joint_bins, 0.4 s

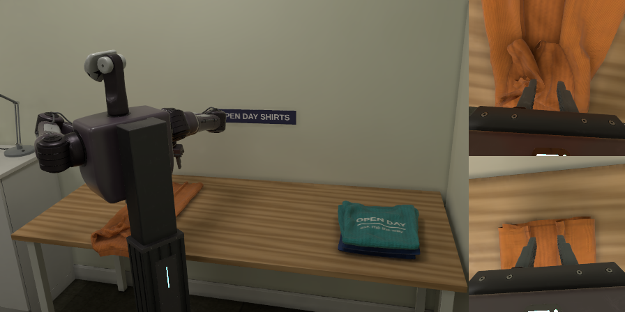R joints 58 68 -61 87 -83 -28 -21, 507 -467 118, 17 -24 -96, -81 -58 0, 35. L joints 95 -13 -108 105 -70 -1 -25, 260 -111 102, 1 0 -100, -79 -62 0, 34. Torso joints 723. Base. Camera -1416 656 938, 74 -58 -33, -63 -78 -5

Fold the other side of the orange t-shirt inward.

128 128 128 128 128 128 128 82 127 157 116 146 137 118 115 80 128 128 128 128
